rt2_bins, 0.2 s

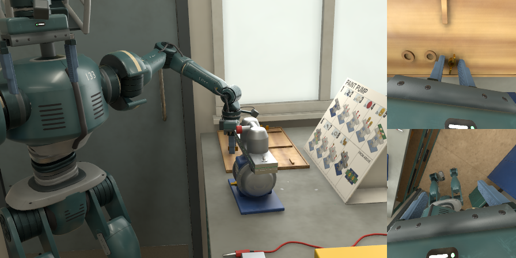R 319 -149 425, 0 0 -100, 0 -100 0, 110. L 158 585 20, 0 0 -100, 55 -84 0, 30. Base. Camera 1057 -465 558, -69 65 -31, 70 71 -6

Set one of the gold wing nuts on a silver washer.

0 128 128 128 128 128 128 0 128 128 129 128 128 128 186 128 128 128
